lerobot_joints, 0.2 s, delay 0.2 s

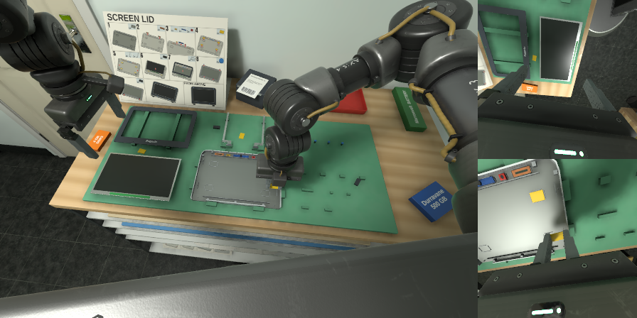R joints 90 19 -113 124 -71 -12 26, 382 -142 56, -1 -1 -100, -21 -98 1, 23. L joints 123 33 -124 117 -65 18 -120, 477 251 234, 0 0 -100, -94 34 0, 110. Torso joints 809. Base. Head -7 58. Camera 119 -7 631, 53 -7 -85, -13 -99 0
{"right_j1.pos": 90.0, "right_j2.pos": 18.6, "right_j3.pos": -113.2, "right_j4.pos": 124.1, "right_j5.pos": -70.7, "right_j6.pos": -12.3, "right_j7.pos": 25.7, "right_grip.pos": 21, "left_j1.pos": 122.8, "left_j2.pos": 32.7, "left_j3.pos": -123.5, "left_j4.pos": 116.9, "left_j5.pos": -64.9, "left_j6.pos": 18.1, "left_j7.pos": -119.9, "left_grip.pos": 100, "t1.pos": 809.2, "forward.pos": 0.0, "left.pos": 0.0, "turn_left.pos": 0.0, "pan.pos": -7.2, "tilt.pos": 57.7}

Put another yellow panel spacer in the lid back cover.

{"right_j1.pos": 87.5, "right_j2.pos": 14.8, "right_j3.pos": -113.2, "right_j4.pos": 122.1, "right_j5.pos": -70.6, "right_j6.pos": -14.3, "right_j7.pos": 28.5, "right_grip.pos": 17, "left_j1.pos": 122.8, "left_j2.pos": 32.8, "left_j3.pos": -123.5, "left_j4.pos": 116.9, "left_j5.pos": -64.8, "left_j6.pos": 18.1, "left_j7.pos": -120.0, "left_grip.pos": 100, "t1.pos": 809.2, "forward.pos": 0.0, "left.pos": 0.0, "turn_left.pos": 0.0, "pan.pos": -7.0, "tilt.pos": 57.7}
